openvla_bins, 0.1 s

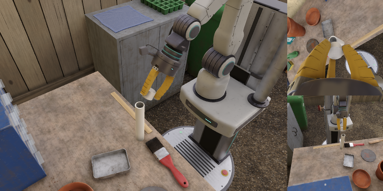R 17 -7 739, -46 81 37, -31 -53 79, 37. Camera 752, 1 -71 -71

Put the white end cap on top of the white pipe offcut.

125 132 128 132 132 124 8
